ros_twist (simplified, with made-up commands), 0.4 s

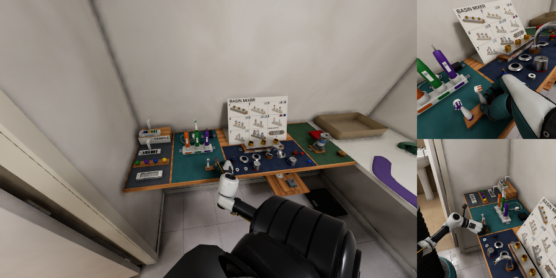R 384 -449 23, 77 -1 -64, -1 -100 0, 0, tips 16 36 124, 18 57 126, 6 45 63, -10 43 56, -22 42 51. Base. Head -44 39. Camera 61 -64 636, 55 -54 -64, -69 -72 1

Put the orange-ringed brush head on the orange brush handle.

twist: {linear: {x: 0.000, y: 0.002, z: 0.000}, angular: {x: 0.10, y: 0.03, z: -0.32}}
gripper: {position: 0.000}
thumb: {thumb_x: 0.000, thumb_y: 0.000, thumb_z: 0.000}
index: {index_x: 0.000, index_y: 0.000, index_z: 0.000}
middle: {middle_x: 0.000, middle_y: 0.000, middle_z: 0.000}
ring: {ring_x: 0.000, ring_y: 0.000, ring_z: 0.000}
little: {little_x: 0.000, little_y: 0.000, little_z: 0.000}
cmd_vel: {linear: {x: 0.000, y: 0.000}, angular: {z: 0.000}}
head: {pan: 0.00, tilt: 0.00}
